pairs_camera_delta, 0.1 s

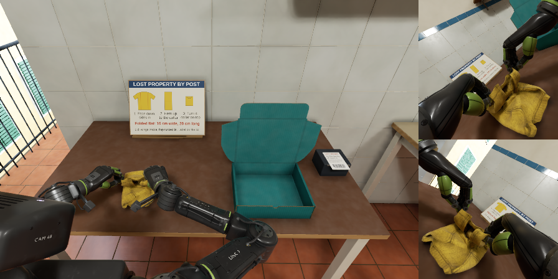R -233 167 913, -27 36 89, -41 -88 24, 0, tips 16 50 120, 23 59 126, 5 52 124, -13 51 122, -27 52 110. L -357 168 913, 30 37 88, -42 88 -22, 0, tips 14 -50 120, 20 -58 125, 4 -53 123, -13 -52 122, -28 -53 109. Base. Camera 1572, -1 -80 -60

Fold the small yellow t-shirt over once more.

R: position x=+0 y=-27 z=+4 rotation rx=-3.9 ry=+0.1 rz=-2.2 thumb thumb_x=+5 thumb_y=+30 thumb_z=-21 index index_x=-4 index_y=-26 index_z=-12 middle middle_x=+0 middle_y=-9 middle_z=-5 ring ring_x=+0 ring_y=+1 ring_z=+0 little little_x=+0 little_y=+0 little_z=+0 | L: position x=+0 y=-27 z=+4 rotation rx=-3.8 ry=-0.4 rz=+2.7 thumb thumb_x=+7 thumb_y=-30 thumb_z=-20 index index_x=+0 index_y=+24 index_z=-11 middle middle_x=+1 middle_y=+8 middle_z=-4 ring ring_x=+0 ring_y=+0 ring_z=+0 | base forward=+0 left=+0 turn_left=+0.0
